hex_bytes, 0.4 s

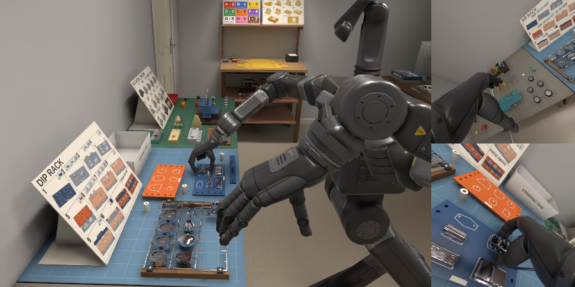R -52 663 1201, 0 100 0, -100 0 4, 44, tips 15 16 124, 24 75 126, 6 74 125, -10 43 56, -22 42 51. L 74 317 394, 0 100 0, 100 0 -3, 96, tips 15 12 123, 21 -106 124, 4 -106 125, -13 -107 122, -28 -104 102. Base. Camera 687, 0 42 91, 100 0 0

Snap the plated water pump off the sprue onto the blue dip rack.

7FA80C7F98008008009017FE81A7FF80080C80080180C8018077F28478017E6834800800800800800800000800800800800800800800800800800800800800800800800800800
